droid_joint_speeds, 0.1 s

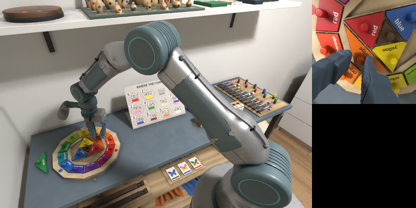R joints -11 45 86 1 48 61, 651 124 866, 2 2 -100, 78 63 3, 22. Torso joints 145. Base. Camera 68 364 1467, 53 -61 -59, -75 -66 1

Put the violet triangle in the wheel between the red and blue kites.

[0.27, -0.36, 0.44, 0.02, -0.06, -1.21, 0.75, 0.000, 0.000, 0.000, 0.00]
